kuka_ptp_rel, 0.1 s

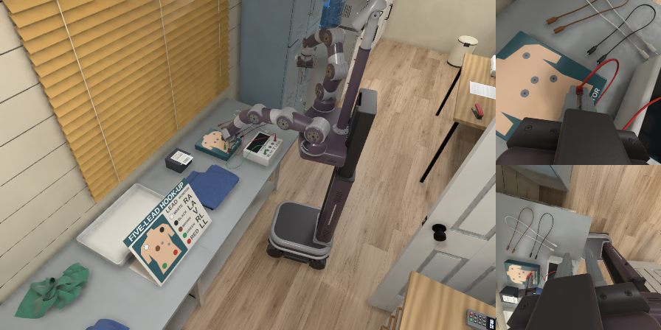R joints 55 -19 41 104 0 51 23, 228 -426 1178, 3 -3 -100, -98 -21 -2, 28. L joints -11 87 2 56 69 40 -126, 577 -53 852, 12 -63 -76, -98 -17 -1, 11. Torso joints 827. Base. Camera 62 1503 2253, 17 -69 -70, -96 -28 4

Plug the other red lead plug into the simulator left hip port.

L: PTP_REL {A1 -0.05, A2 0.46, A3 -0.06, A4 -0.45, A5 -0.03, A6 -0.01, A7 0.09}
L: GRIP(0.0)
